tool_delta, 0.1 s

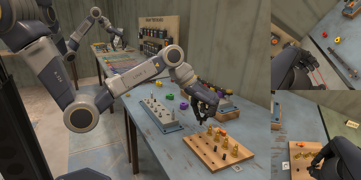R 210 321 463, 0 100 0, 96 -1 -29, 0, tips 14 36 124, 16 54 126, 7 44 67, -10 41 59, -21 39 54. L -115 174 1055, 0 100 0, -99 0 -15, 39, tips 15 -20 124, 21 -75 125, 4 -74 125, -12 -75 122, -27 -77 109. Base. Camera 425, -2 41 91, 100 5 0

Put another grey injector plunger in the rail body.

R543457488500500492500t501511496i502488496m500500497r500501498l500501498 L500500500t500500500i500500500m500500500l500500500 B500500500
